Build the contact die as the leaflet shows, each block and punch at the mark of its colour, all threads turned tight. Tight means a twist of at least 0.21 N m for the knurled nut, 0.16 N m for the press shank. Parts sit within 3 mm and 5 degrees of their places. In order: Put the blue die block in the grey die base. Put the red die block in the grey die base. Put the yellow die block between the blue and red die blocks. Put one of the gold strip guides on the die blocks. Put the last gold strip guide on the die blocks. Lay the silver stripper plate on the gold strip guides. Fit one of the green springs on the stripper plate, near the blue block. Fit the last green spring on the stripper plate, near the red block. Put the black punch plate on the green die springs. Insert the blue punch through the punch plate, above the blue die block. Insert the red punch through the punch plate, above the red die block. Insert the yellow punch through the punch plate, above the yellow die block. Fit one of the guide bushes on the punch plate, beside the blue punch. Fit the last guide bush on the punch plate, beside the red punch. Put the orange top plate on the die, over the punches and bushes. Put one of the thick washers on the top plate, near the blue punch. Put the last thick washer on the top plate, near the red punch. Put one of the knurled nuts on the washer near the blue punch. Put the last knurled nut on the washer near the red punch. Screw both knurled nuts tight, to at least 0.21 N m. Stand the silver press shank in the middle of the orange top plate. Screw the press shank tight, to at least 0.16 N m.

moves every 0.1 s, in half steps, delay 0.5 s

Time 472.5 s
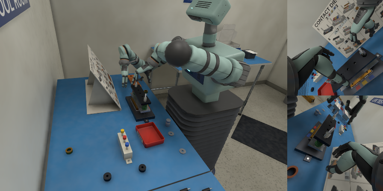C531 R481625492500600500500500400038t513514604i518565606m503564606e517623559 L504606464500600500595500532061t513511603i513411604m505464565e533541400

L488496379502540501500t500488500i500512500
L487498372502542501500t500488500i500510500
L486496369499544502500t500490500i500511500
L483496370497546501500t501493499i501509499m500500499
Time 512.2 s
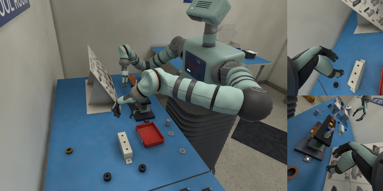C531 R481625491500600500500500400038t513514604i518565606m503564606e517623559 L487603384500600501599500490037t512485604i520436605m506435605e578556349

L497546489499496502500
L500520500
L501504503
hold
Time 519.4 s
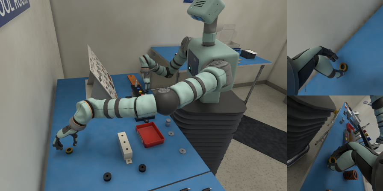C531 R516644511500600500508500400020t513522604i518554606m503554606e562637572 L430639379500600500594500533038t512486605i520436605m506435605e524577377

R452396418498514500500t501516496i499490497e382422446
R444414406498516500500m501494498e398434425
R446436407498516500500e424450417
R458464427498514502500e456474431
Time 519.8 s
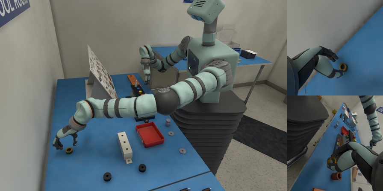C531 R514626509500600500506500400020t513522604i518554605m503554606e548627577 L430639379500600500594500533038t512486605i520436605m506435605e524577377

R474488455498510502500e482496452
R489506480
R497514495
hold
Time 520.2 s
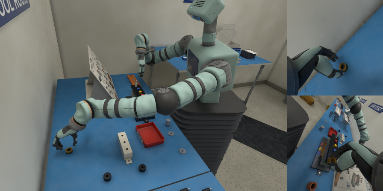C531 R503606491501600501496501400019t513522604i517553605m503554605e524610568 L430640379500600500594500533038t512486605i520436605m506435605e524577377

R502502502
hold
hold
hold
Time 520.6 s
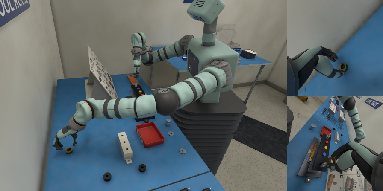C531 R498604482501600500490500400019t513522604i517553605m503554605e517607557 L430639379500600500594500533038t512486605i520436605m506435605e525577377

hold
hold
R501496504
hold
hold
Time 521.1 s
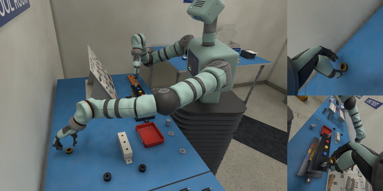C531 R498606482500600500490500400019t513522604i517553605m503554605e518608557 L430639379500600500594500533038t512486605i520436605m506435605e525577377

hold
R504498501
R504502499502500500500
R504512499t500516496i500490497
R504524499 L504498501
R504540501 L504504501
R504550501e532546490 L504512503
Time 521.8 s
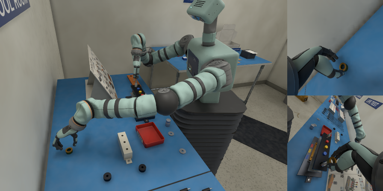C531 R498605483500600500490500400019t513522604i517553605m503554605e518608557 L430639379500600500594500533038t512486605i520436605m506435605e525577377

R502546500e530542489 L502524502
R502532502e522528492 L502528502
R502516502 L504520503
R502504500 L504508501
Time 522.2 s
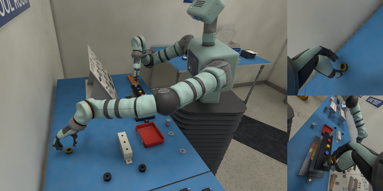C531 R498610482500600501490501400019t513522605i518553605m503554606e520610557 L430640379500600500594500533038t512486605i520436605m506435605e525577377

R504498501
hold
hold
Rt501512497i499493498m500495498 Lt500497500i500503500m500503500
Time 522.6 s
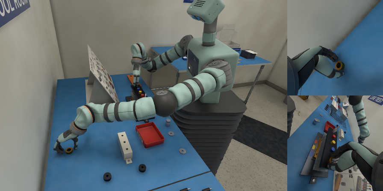C531 R498619482500600501490501400019t512522605i518553605m503554606e526619556 L430646379500600500594500533038t512486605i520436605m506435605e524580379

Rt500504499i500498499m500498499 Lt500495500i500505500m500505500
Rt500499500i500501500m500501500 Lt500495500m500505500
Rt500499500i500501500m500501500 Lt500495500i500505500m500505500
Rt500498500i500502500m500502500 Lt500495500i500505500m500505500
Rt500498500i500502500m500503500 Li500505500m500505500
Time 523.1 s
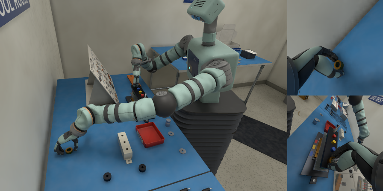C531 R498620482500600501490501400019t512522605i518553605m503554606e526619555 L430647378500600500594500533038t512486605i520436605m506435605e524581379

Rt500495500i500507500m500506500 Li500505500m500505500
Ri500508500m500506500 L504496503i500501500m500501500
Rt501497500 Lt501492498i500503499m500502499
Lt502485496i499505498m500505498
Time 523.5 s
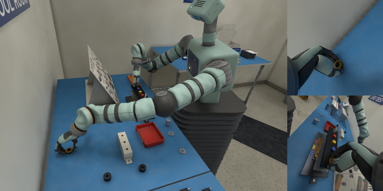C531 R498620482500600501490501400023t512520605i518555605m503556606e526619555 L430647378500600500594500533026t513480605i520442605m505441605e524581379

Lt502482495i499508498m499507497
hold
Ri499500500 Li499510497m500508497
hold
